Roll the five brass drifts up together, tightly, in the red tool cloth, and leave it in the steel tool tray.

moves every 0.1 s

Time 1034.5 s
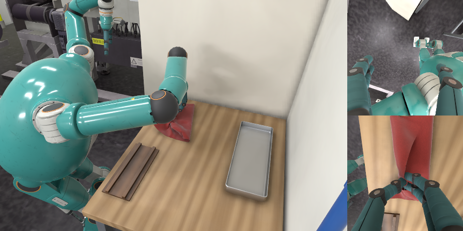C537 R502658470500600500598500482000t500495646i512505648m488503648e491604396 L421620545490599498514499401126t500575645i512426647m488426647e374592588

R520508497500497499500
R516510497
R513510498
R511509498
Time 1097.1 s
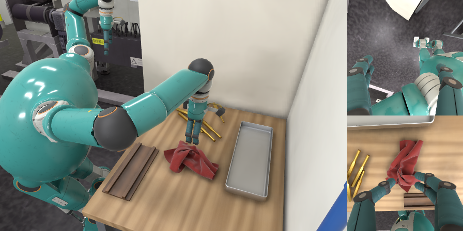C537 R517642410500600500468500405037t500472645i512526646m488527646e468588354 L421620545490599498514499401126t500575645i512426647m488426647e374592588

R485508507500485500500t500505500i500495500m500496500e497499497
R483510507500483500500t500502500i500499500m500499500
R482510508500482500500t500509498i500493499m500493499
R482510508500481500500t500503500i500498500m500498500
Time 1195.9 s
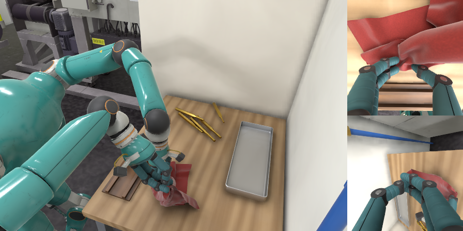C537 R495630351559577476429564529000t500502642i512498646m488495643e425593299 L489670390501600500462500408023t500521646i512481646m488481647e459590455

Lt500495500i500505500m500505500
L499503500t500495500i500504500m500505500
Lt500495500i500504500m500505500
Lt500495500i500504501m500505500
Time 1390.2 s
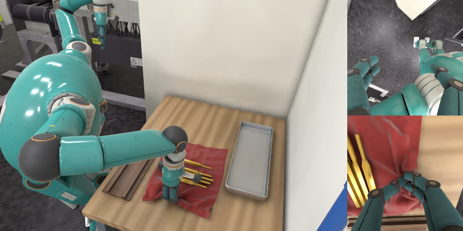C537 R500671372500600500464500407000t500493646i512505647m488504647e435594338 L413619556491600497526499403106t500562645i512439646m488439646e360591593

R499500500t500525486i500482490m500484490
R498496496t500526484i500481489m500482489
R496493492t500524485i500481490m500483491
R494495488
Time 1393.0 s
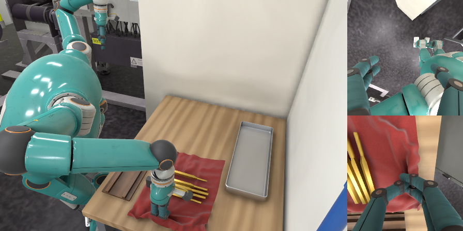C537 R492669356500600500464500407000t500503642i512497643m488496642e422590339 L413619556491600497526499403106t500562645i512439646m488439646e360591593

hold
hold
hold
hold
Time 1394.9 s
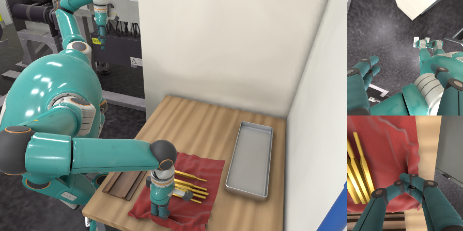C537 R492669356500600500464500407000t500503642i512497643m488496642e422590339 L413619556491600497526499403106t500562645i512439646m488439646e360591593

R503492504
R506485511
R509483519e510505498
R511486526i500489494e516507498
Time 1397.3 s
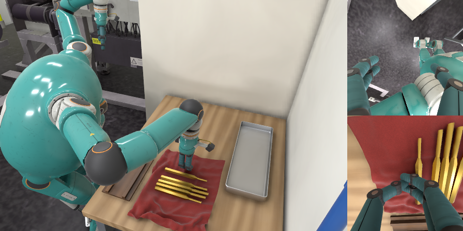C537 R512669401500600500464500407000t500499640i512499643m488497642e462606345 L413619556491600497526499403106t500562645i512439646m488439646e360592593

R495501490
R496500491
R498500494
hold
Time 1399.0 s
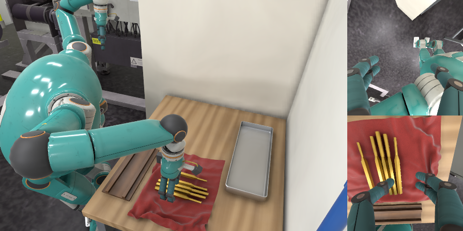C537 R498660368500600500464500407043t500469645i512529647m488529647e429592338 L413619556491600497526499403106t500562645i512439646m488439646e360592593

R485500464t500502500
R490504474i500499500m500499500
R494508485i500499500m500499500
R497506494
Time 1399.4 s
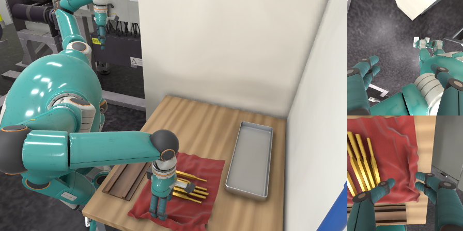C537 R493662356500600500464500407041t500471645i512529647m488529647e421589339 L413619556491600497526499403106t500562645i512439646m488439646e360592593

R499502498t500501501i500498500m500498500
hold
hold
R501508501t500503500i500497500m500497500
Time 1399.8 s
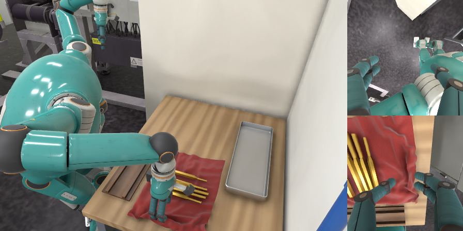C537 R493663356500600500464500407038t500472646i512527647m488527647e421589339 L413619556491600497526499403106t500562645i512439646m488439646e360592593

R501516502t500504499i500496499m500496499
R501517502t500503500i500497500m500498500
R501514501t500504499i500496499m500496499
R500511500t500500501i500499500m500499500
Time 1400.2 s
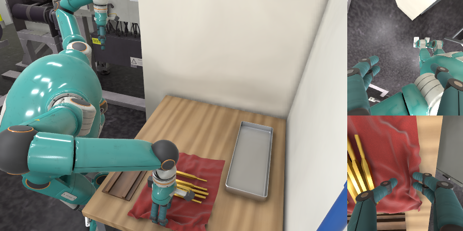C537 R493670356500600500464500407030t500476645i512523647m488523646e423590339 L413619556491600497526499403106t500562645i512439646m488439646e360592593

R500508500t500499500i500501500m500501500e501504498
R500505500t500499500i500501500m500501500
hold
Ri500501500
hold
Rt500503500i500497500m500497500
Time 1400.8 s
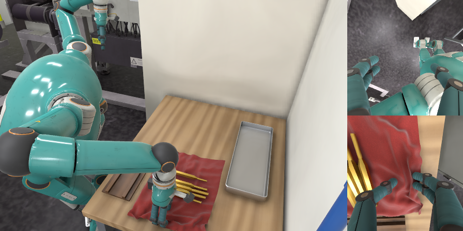C537 R493671356500600500464500407031t500475645i512523646m488523646e424591339 L413619556491600497526499403106t500562645i512439646m488439646e360592593

R500501501t500504500i500496500m500496500
R500502501
R501502502t500504500i500496500m500496500
Rt500504501i500496501m500496501
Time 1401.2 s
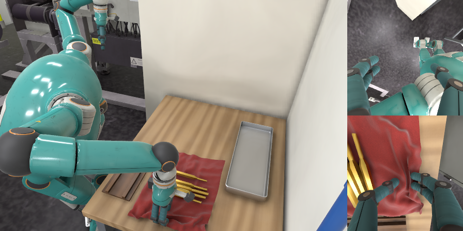C537 R494671357500600500464500407022t500480645i512519646m488519646e424591338 L413619556491600497526499403106t500562645i512439646m488439646e360592593

R500502502t500504501
R500502502t500504500i500496500m500496500
R501503502t500505500i500495500m500495500
Rt500506500i500495500m500495500
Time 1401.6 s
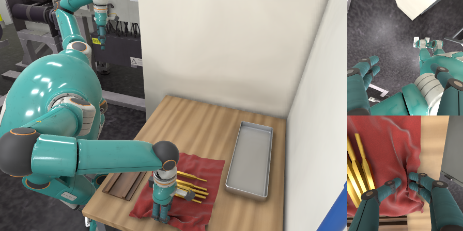C537 R494671358500600500464500407013t500484645i512514646m488515646e424591338 L413619556491600497526499403106t500562645i512439646m488439646e360592593

R500502501i500495500m500495500
R500503501t500505500i500495500m500495500
Rt500506500i500495500m500495500
R499502499t500501500i500495500m500495500
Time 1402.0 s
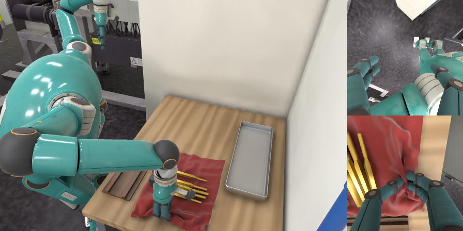C537 R494671359500600500464500407004t500488646i512509647m488509647e425591338 L413619556491600497526499403106t500562645i512439646m488439646e360592593

Ri500495500m500495500
Ri500494500m500495500
R499503499i500494500m500495500
Ri500494500m500495500
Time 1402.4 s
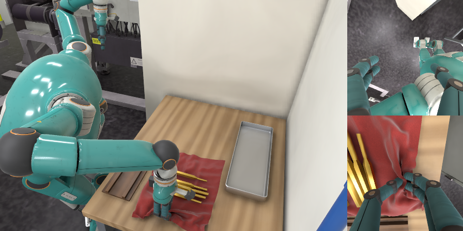C537 R494671358500600500464500407002t500486646i512506647m488504647e425591338 L413619556491600497526499403106t500562645i512439646m488439646e360592593

Rt500507498i500495498m500497499
Rt500516493i500489494m500490495
Rt500525487i500483490m500484491
Rt500526486i500481490m500483490
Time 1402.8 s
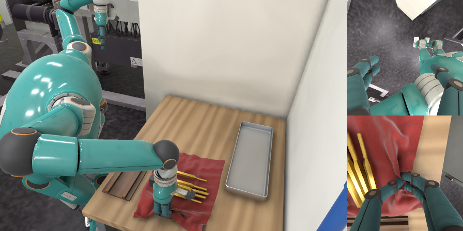C537 R494671359500600500464500407000t500489645i512502646m488502646e425591338 L413619556491600497526499403106t500562645i512439646m488439646e360592593

hold
Ri500484491
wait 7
R500496501
R501489504
R503484508
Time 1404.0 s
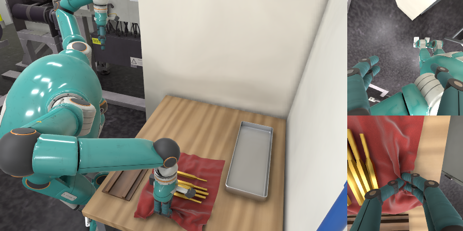C537 R494669359500600500464500407000t500489645i512501646m488502646e425591339 L413619556491600497526499403106t500562645i512439646m488439646e360592593

R505482513
R508485519
R511488525
R512491528
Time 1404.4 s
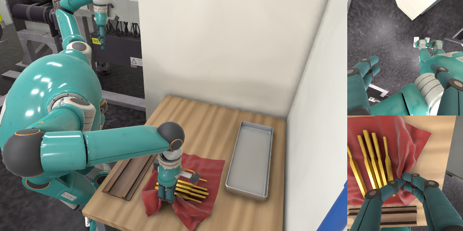C537 R498662367500600500464500407000t500489645i512501646m488502646e429592338 L413619556491600497526499403106t500562645i512439646m488439646e360592593

R512492529
R512494528
R511496527
R511498526
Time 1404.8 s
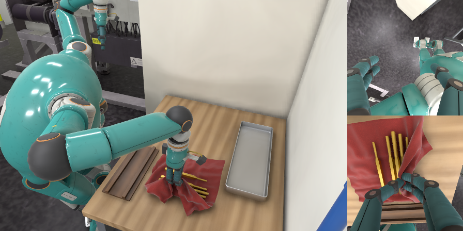C537 R503659380500600500464500407000t500490645i512501646m488502646e440595339 L413619556491600497526499403106t500562645i512439646m488439646e360592593

R510500524
R509502522
R509503521
R509504520
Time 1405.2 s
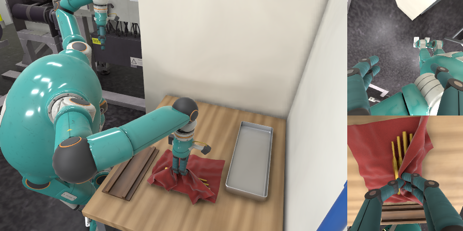C537 R507660389500600500464500407000t500490645i512501646m488502646e450599341 L413619556491600497526499403106t500562645i512439646m488439646e360592593

R508504519
R508505519
R508506519
R507507516
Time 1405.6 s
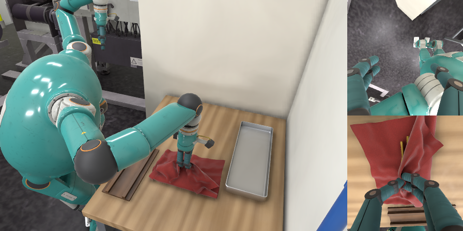C537 R511662398500600500464500407000t500490645i512501646m488502646e459603343 L413619556491600497526499403106t500562645i512439646m488439646e360592593

R505509513
R504511510
R502512507
R501511502
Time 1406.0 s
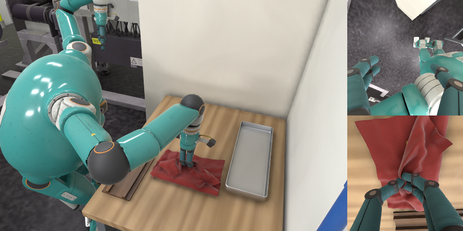C537 R512667403500600500464500407000t500490645i512501646m488502646e464606345 L413619556491600497526499403106t500562645i512439646m488439646e360592593

R499510498
R497507494
R496506489
R495507487
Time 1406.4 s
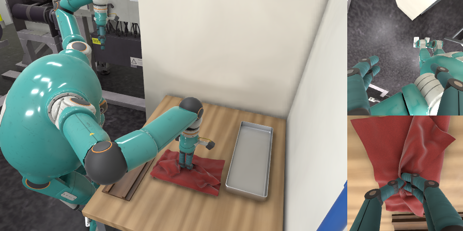C537 R512668402501600501464501407000t500489645i512501645m488502646e462605344 L412619556491600497526499403106t500562645i512439646m488439646e360592593

R494508487
R495508490
hold
hold
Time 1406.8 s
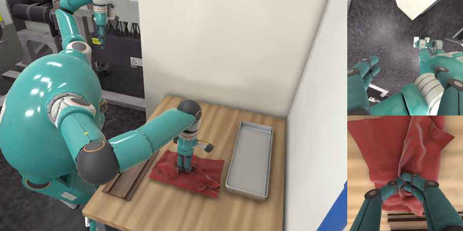C537 R511668399501600501464501407000t500489645i512500645m488501645e459604343 L412619556491600497526499403106t500562645i512439646m488439646e360592593

hold
hold
hold
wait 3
R500504498
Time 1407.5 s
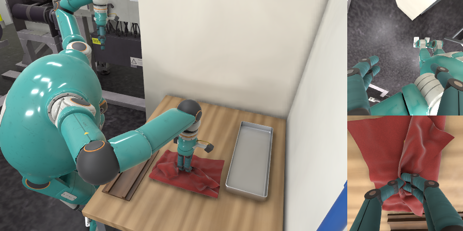C537 R511668399501600501464501407000t500489645i512500645m488501645e459604343 L412619556491600497526499403106t500562645i512439646m488439646e360592593

R501500500
R502498505497500502500
R503497508494500502500
R504498510492500503500e523506513
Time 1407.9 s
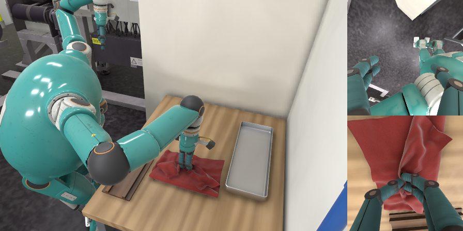C537 R512667401498600495464494407000t500489645i512500645m488502645e464606345 L413619556491600497526499403106t500562645i512439646m488439646e360592593

R505499510491500503500e525506516
R505501510491500503500e525511516
R504503510492500503500e522511515
R502504507493500503500
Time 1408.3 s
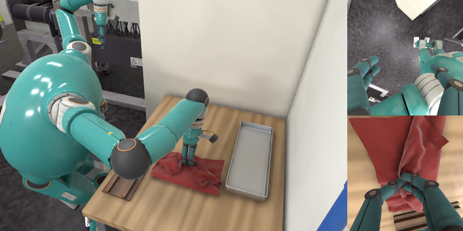C537 R514667405493598482464481409000t500489645i512500645m488502645e474610352 L413619556491600497526499403106t500562645i512439646m488439646e360591593

R501507504493500503500
R500508501494500502500
R499507497496500501500
R497504493498500501500
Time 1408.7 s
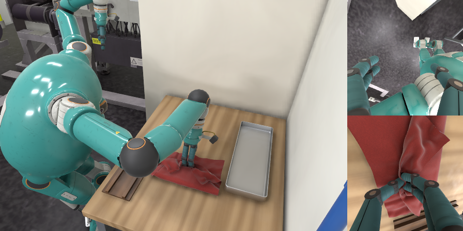C537 R513670404491596475465473410000t500489645i512500645m488501645e479612356 L413619556491600497526499403106t500562645i512439646m488439646e360592593

R496502490
R496502489
R496502491
R497502494
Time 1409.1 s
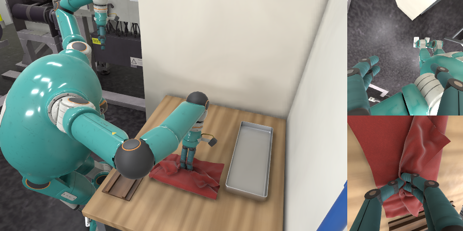C537 R512670401490596474465473410000t500489645i512500645m488501645e476611353 L413619556491600497526499403106t500562645i512439646m488439646e360592593

hold
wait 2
R500501499
R500500501t500519490i500490495m500489494
R501500502t500506496i500503499m500502498
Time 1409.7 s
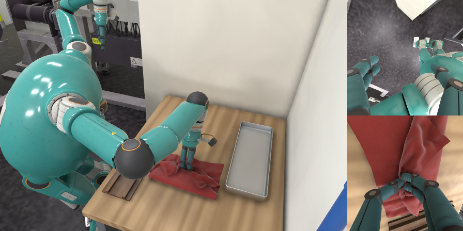C537 R512670401490596474465472410000t500489645i512501645m488502646e476611353 L413619556491600497526499403106t500562645i512439646m488439646e360592593

R501499502t500495500i500514502m500513501
R501499502t500492500i500516502m500515501
R501496502t500490502i500516502m500515502
R500487501t500495501i500514501
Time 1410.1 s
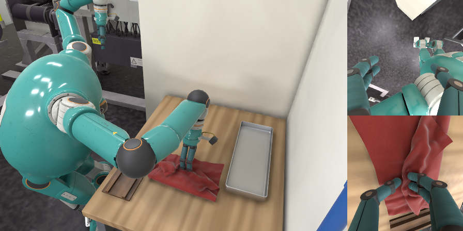C537 R512668402490596474465472410017t500482645i512516646m488516646e477611354 L413619556491600497526499403106t500562645i512439646m488439646e360592593

R498479498i500510501m500506501
R494478488498500501500i500502500m500501500
R489483478497500502500i500497500m500498500
R486491472496500502500
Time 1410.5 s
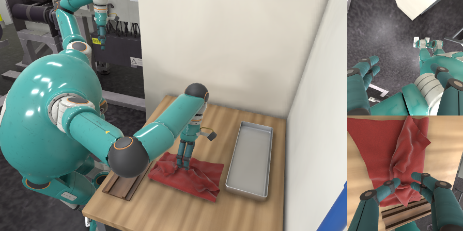C537 R510660397489595472465470411021t500481646i512520647m488519647e473608352 L413619556491600497526499403106t500562645i512439646m488439646e360592593

R484498469495500502500i500497500
R484501468495500502500i500498500
R485502468495500502500
R488501474496500502500
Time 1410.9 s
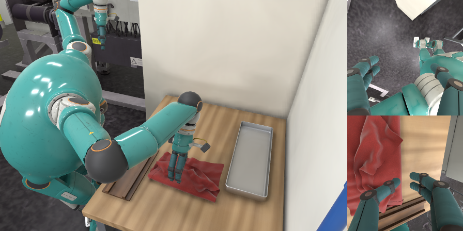C537 R502660381486592464467462414019t500482646i512517646m488517647e463604345 L413619556491600497526499403106t500562645i512439646m488439646e360592593

R491500482497500501500
R495500490498500501500
hold
hold
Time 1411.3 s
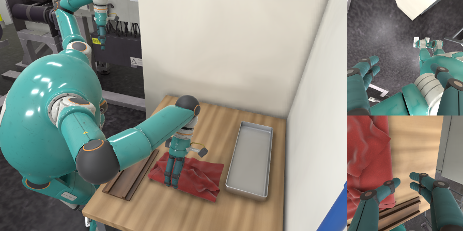C537 R500660378485591462467459415019t500482646i512517646m488517647e459603343 L413619556491600497526499403106t500562645i512439646m488439646e360592593

hold
Rt500519494i500511500m500511500
Rt500523489i500517503m500517503
Rt500522489i500517503m500517503
Rt500519488i500518502m500518502
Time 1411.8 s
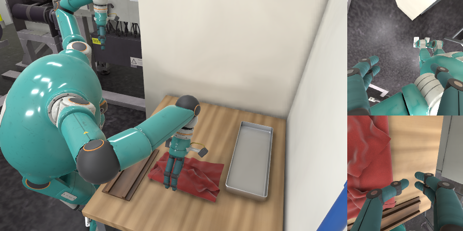C537 R500660378485591462467459415012t500499639i512528648m488528648e459603343 L413619556491600497526499403106t500562645i512439646m488439646e360592593

Ri500518500m500518500
Ri500518500m500518500
Ri500518499m500518499
Rt500501499i500517498m500518498
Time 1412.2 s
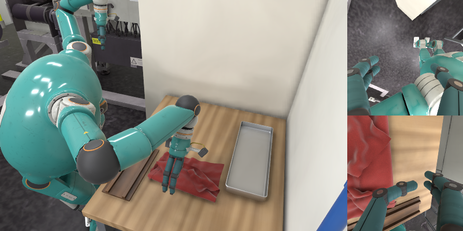C537 R500660378485591462467459415020t500514629i512551649m488551650e459603343 L413619556491600497526499403106t500562645i512439646m488439646e360592593

Rt500501497i500515497m500515497
Rt500500498i500511498m500512498
Ri500508499m500509498
Rt500500497i500506499m500507499
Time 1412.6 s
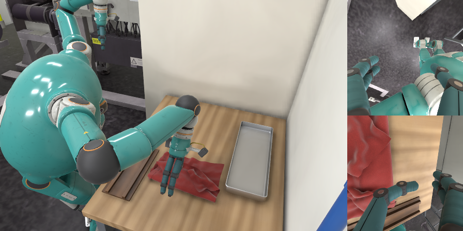C537 R500660378485591462467459415035t500515628i512566647m488567647e459603343 L413619556491600497526499403106t500562645i512439646m488439646e360592593

R500502500t500500501i500506500m500506499
R500508502i500505499m500505499
R501515503i500505499m500505499
R501517502i500506499m500505499
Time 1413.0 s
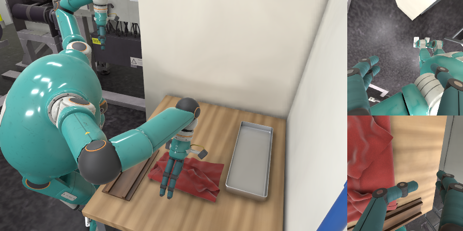C537 R500664378485591462467459415041t500515629i512572646m488573646e460604344 L413619556491600497526499403106t500562645i512439646m488439646e360592593

R501515501i500506499m500505499
R500514501i500505499m500504499
R500513501i500502499
R500512500
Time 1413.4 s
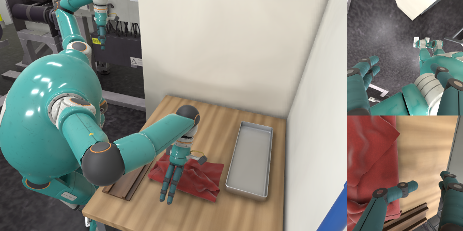C537 R501670379485591462467459415047t500515629i512579645m488579645e461605344 L413619556491600497526499403106t500562645i512439646m488439646e360592593

R500511500
hold
R500502500
hold
R500500500
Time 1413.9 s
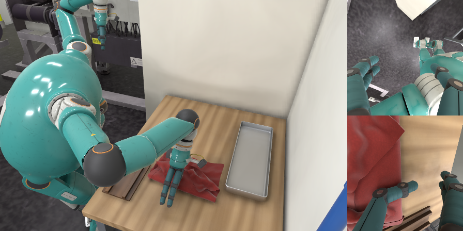C537 R501673379485591462467460415048t500515629i512579644m488579644e462606344 L413619556491600497526499403106t500562645i512439646m488439646e360592593

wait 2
R501501501
R503502507
R505502513
R507501517
